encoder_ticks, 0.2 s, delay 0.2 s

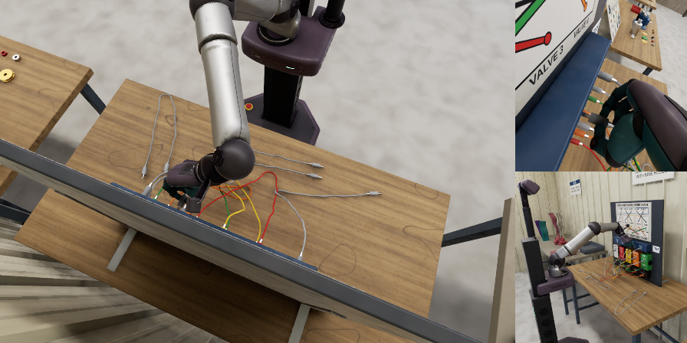R joints 11 57 53 56 98 -92 -49, 720 12 297, 31 -1 -95, -4 -100 0, 1, tips 18 34 106, 18 57 108, 6 45 63, -10 43 56, -22 42 51. Torso joints 701. Base. Camera 837 254 998, -34 -14 -93, -39 92 0
2171,2692,2656,2690,3163,996,1492,1,18,34,106,18,57,108,6,45,63,-10,43,56,-22,42,51,701,0,0,2048

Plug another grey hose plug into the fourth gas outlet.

2159,2704,2652,2659,3159,994,1477,1,20,55,93,23,37,95,6,45,63,-10,43,56,-21,42,51,701,0,0,2048
